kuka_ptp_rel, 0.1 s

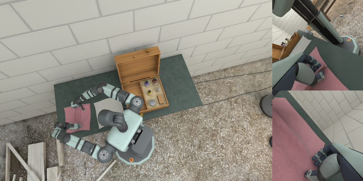R joints 95 -1 36 62 10 -2 -48, 617 24 854, 3 2 -100, 77 63 3, 25, tips 13 8 105, 18 48 105, 3 43 106, -10 38 102. L joints 92 9 -3 48 -60 -66 -99, 486 186 851, -1 -1 -100, 77 64 -1, 9, tips 14 -33 101, 17 -52 103, 3 -57 103, -10 -57 102. Torso joints 784. Base. Camera -129 102 2484, 19 -30 -94, -86 -51 -1

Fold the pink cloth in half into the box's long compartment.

R: PTP_REL {A1 -0.14, A2 -0.10, A3 -0.01, A4 -0.32, A5 0.02, A6 -0.18, A7 -0.02}
R: GRIP(0.0)
R: SET_thumb({thumb_x 1.0, thumb_y 9.0, thumb_z -2.0})
R: SET_index({index_x 0.0, index_y -5.1, index_z -1.2})
R: SET_middle({middle_x -0.1, middle_y -3.6, middle_z -1.1})
L: PTP_REL {A1 -0.22, A2 0.14, A3 0.39, A4 -0.36, A5 0.19, A6 -0.39, A7 -0.05}
L: GRIP(0.0)
L: SET_thumb({thumb_x 0.4, thumb_y -1.1, thumb_z -0.2})
L: SET_middle({middle_x 0.0, middle_y 1.7, middle_z -0.2})
